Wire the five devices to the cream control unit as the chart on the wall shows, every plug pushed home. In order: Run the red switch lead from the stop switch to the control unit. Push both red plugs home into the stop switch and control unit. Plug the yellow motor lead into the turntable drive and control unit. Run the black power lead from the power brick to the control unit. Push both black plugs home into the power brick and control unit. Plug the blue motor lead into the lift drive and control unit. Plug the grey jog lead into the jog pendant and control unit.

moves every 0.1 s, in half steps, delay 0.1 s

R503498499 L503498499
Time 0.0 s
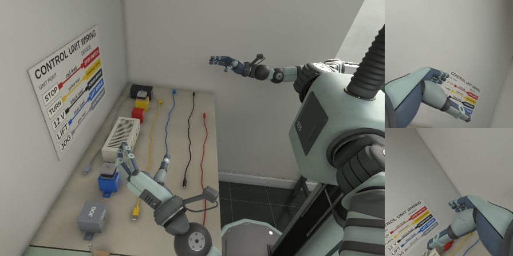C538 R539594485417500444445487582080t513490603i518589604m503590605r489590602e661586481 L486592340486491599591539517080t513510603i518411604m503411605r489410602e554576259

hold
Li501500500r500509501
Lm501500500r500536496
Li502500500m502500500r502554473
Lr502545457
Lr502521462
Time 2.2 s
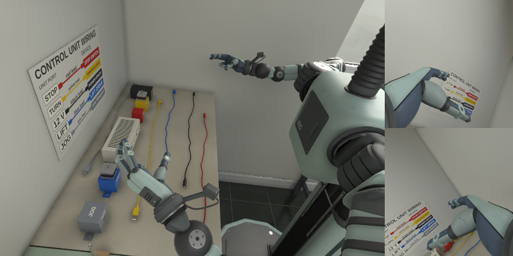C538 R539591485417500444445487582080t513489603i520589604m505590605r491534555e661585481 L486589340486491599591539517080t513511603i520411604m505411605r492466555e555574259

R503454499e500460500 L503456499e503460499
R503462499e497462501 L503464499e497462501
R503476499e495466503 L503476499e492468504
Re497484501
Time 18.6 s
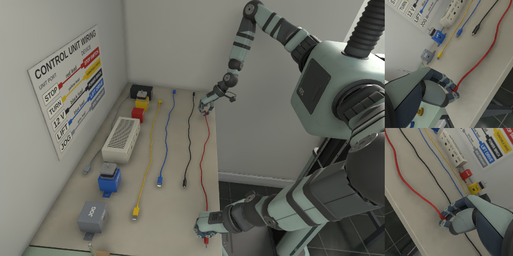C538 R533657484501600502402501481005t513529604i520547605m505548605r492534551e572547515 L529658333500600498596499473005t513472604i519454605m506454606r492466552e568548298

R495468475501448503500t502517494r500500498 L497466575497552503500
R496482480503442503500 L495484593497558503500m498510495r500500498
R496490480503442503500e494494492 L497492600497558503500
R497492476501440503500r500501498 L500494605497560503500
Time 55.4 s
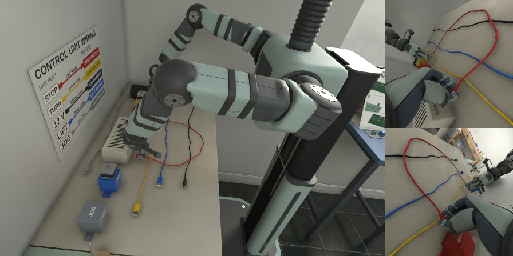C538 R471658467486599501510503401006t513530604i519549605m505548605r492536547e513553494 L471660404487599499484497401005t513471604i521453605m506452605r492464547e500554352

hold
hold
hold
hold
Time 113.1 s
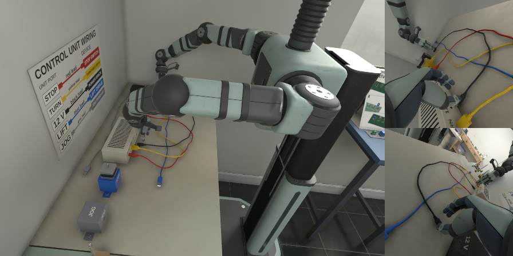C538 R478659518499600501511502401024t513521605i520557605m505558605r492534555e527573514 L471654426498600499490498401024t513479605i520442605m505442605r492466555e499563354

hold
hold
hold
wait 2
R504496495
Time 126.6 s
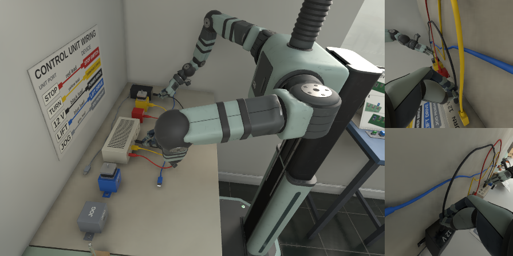C538 R474659519419554523495534406000t512533605i522540605m505545605r492534551e532562520 L472661424420558516481501402000t512469605i520459605m505457605r492466552e501579346

R492496499r500501498 L490496497t502479492m500509495
R485496499 L484496497t502478491i497509496r500499498
R480496498499500502500 L478496495t502477491i497510496
R473494498499500502500 L472496495t502476490i497511495m498511494
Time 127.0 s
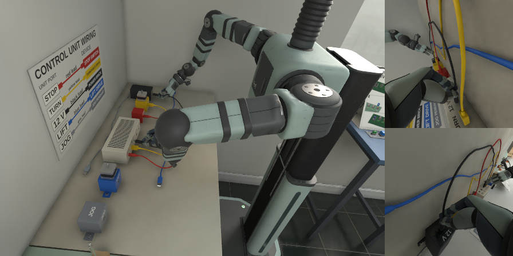C538 R473659519419554523495534406000t513534605i522540605m508546605r492535548e532561520 L472661424420558516481501402000t513469605i520458606m506457606r492466550e501579346

R468494500r500501499 L466496495t502475489r500499499
R464492501 L461496496t502475488i497513494m497513493r500499498
R458492499 L456496494t502474488i496514494
R456492500t502523491i495491496m496489495 L454496493
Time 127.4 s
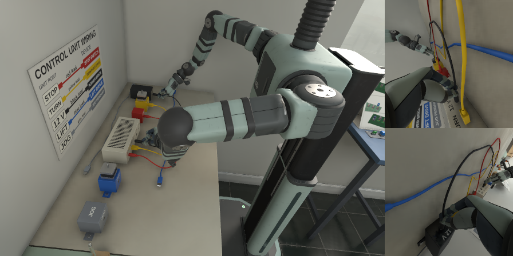C538 R473658519420555523496533406000t513534605i522540605m508547605r492536547e531562519 L470660424420558517480501402000t512467605i518456606m505455606r492465548e501578346

R458494501t501518494i495493497m496491497r500500501 L456498494t503478491i500513495m500512494
Rt500513496i496495498m497492498r500499502 L456498494499496504500t502483494i500510496m501509496
R461496498t500511496i496495498m499494498r500499503 Lt500489496i499507497m502506497r500500501
Lt499488496r500500502
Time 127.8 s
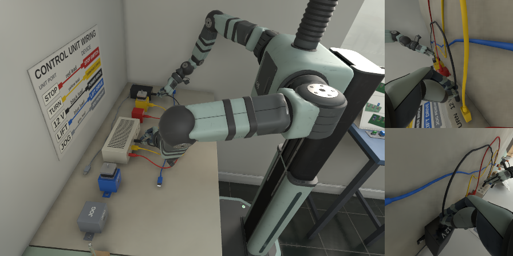C538 R472658519420555523496533406000t513534606i521542605m505547605r492535549e531562519 L469659424420558516480500402000t515465605i523455606m504462603r492464548e501577346

Lt499489496i495511496m500501500
Rr500499502 Lt499488496
R463496498t500512496m500495499 L471500499r500501501
R473494498t499506498i499501500m500499500r500499502 L478500497t498496498i496506498m501494502r500501502
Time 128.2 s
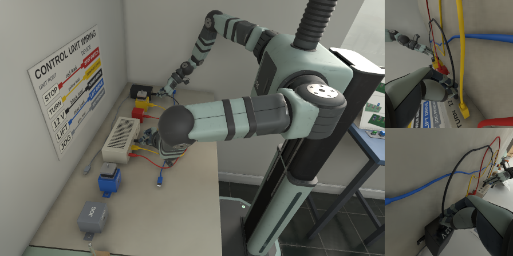C538 R472658519420555523496533406000t514533606i521541605m505546604r492534551e531562519 L468660423420558516480500402000t516463604i523454607m504464602r492465550e500577346

R486494498t499495499i500509501m500507501r500500503 L485500495t497508500i498497499m501484503r500501504
R490494497t499488499i500514500m500511500r500500504 L489500494t497515500i498490499m501479503r500501505
R494492494t499487499i499516500m500511501 L492494493t497517501i499488499m501478504
R506484496t500490499i499513499 L497482495t499511500i499491498m500477506
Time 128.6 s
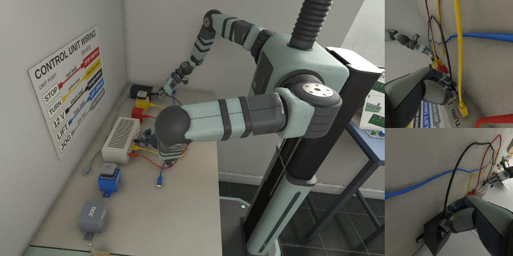C538 R470657519419554523496533406013t513527605i521551606m505554605r492534555e531561519 L468660422420558515481500402007t513472604i522447606m505458599r492466554e500577345

R517472499498504499500t500496500i499505500m500502500 L507472498502498501500i498494498m500478506
R537466503492514499500 L530468491503490497500i498499499m500492502e501488477
R554468507486524498500 L549466480507480492500i499501500m500502500e503496472
R557476512480536496500i500499500 L552470469511470487500i500503501m500506500
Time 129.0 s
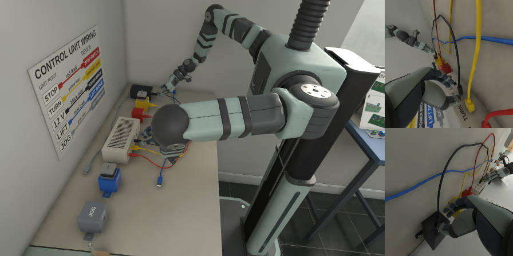C538 R475653520421556526489530405025t513520605i520559605m505558605r492534556e533556520 L471655421420559512486502401029t513479604i520440604m505436606r492466555e500574343

R545482517477546495500 L547478465514462483500m500505499
R530492516473550491500 L538490466517456480500
R518496514471552493500e530490516 L528494467517452480500
R515498513471554493500e530494516 L525498462518450478500e511534480
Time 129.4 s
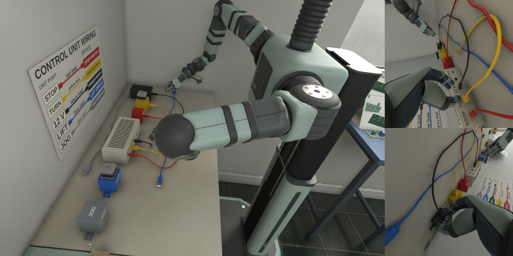C538 R484650524435565539459513410025t513520605i520558605m505558605r492534556e541550524 L481651414428569497516512402025t513480604i520442605m505442605r492466555e502576337

R514498515471554493500 L524500459518450478500e514534477
R513498517471554493500 L522502457518450478500e514534477
R513500519471554493500 L522502457518450478500e516534476
R513502519471554493500 L521504456518450478500e521538469
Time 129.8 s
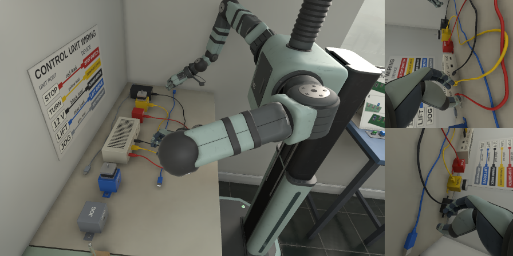C538 R488650528457578545426498433025t513520605i520558605m505558605r492534556e547549527 L485651405444581482554518418025t513480604i520442605m505442605r492466555e505582332

R512500523471554493500 L521504456518450478500e526546466
R512502523471554491500 L521504454517452480500e533546469
R512502523471554491500 L521504454517452480500e535544471
R512502523473554493500 L521504456517454480500e533542475
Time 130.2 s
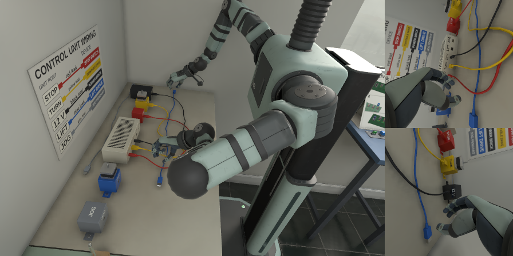C538 R491652533479590539406492468025t513520605i520558605m505558605r492534556e550546528 L490652395467591476582516445025t513480604i520442605m505442605r492466555e510591325

R512500523475550494500 L519504460514456482500e532538479
R511500518477542495500 L517504466511462485500e526528485
R510500516480536496500 L513502473511470487500e520522490
R509502511487528496500 L509502478508478490500
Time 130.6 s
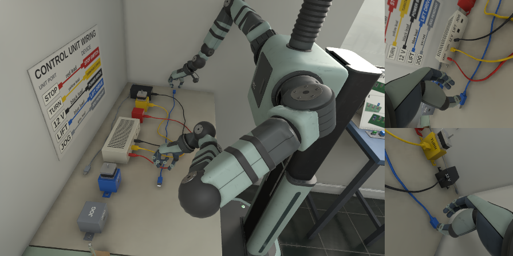C538 R493652538495596526400493504025t513520605i520558605m505558605r492534556e552545528 L494654388487597479596508475025t513480604i520442605m505442605r492466555e516598320

R504500506490518497500 L507502485504486493500
L505500491503492497500
R502498501498502499500
hold
